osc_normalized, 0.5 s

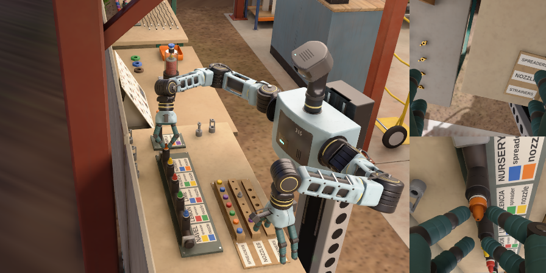R 479 -311 1010, 16 39 -91, -93 37 0, 15, tips 19 -15 131, 19 16 131, -19 11 129, -19 -11 129. L 462 400 1126, 0 0 -100, 0 -100 0, 112, tips 19 66 131, 19 -66 131, -19 -66 131, -19 66 131. Base. Camera 1113 1166 2076, -40 -74 -54, -89 45 5

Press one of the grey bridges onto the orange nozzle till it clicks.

[0.170, -0.198, 0.170, 0.000, 0.003, -0.178, 0.26, 0.000, -0.072, 0.000, 0.000, 0.065, 0.000, 0.000, 0.084, 0.009, 0.000, -0.084, 0.009, 0.000, 0.000, 0.000, 0.000, 0.000, 0.000, -1.00, 0.000, 0.000, 0.000, 0.000, 0.000, 0.000, 0.000, 0.000, 0.000, 0.000, 0.000, 0.000, 0.000, 0.000, 0.000]
